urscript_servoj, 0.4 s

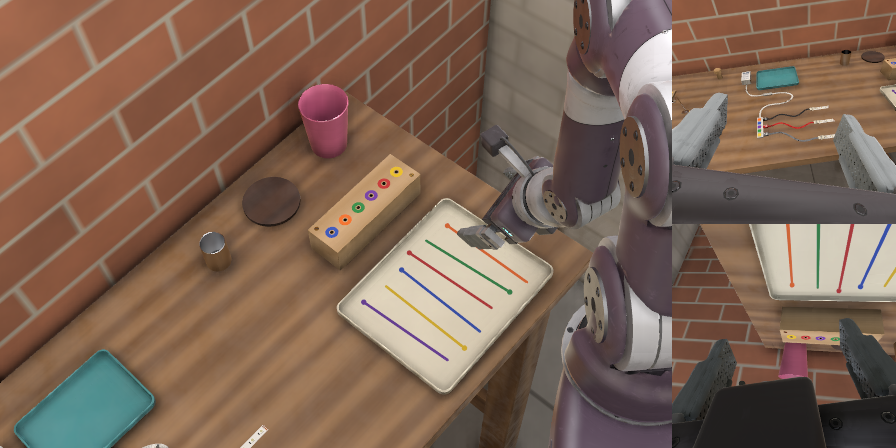R joints 89 9 80 93 -28 -37 157, 132 -510 143, 30 -50 -81, 65 73 -21, 94. L joints 7 25 50 132 -53 -89 141, 335 44 301, 62 -73 -29, -78 -56 -27, 94. Torso joints 886. Camera 276 134 1098, 5 -55 -83, -100 3 -8
servoj([1.5456, 0.1633, 1.3879, 1.6297, -0.4855, -0.6538, 2.7434]) # right
rq_move(0) # right
servoj([0.1283, 0.4450, 0.8655, 2.3072, -0.9284, -1.5519, 2.4657]) # left
rq_move(0) # left
set_torso([0.886])

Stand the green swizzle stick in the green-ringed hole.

servoj([1.5379, 0.2675, 1.3516, 1.6461, -0.7380, -0.8659, 3.0082]) # right
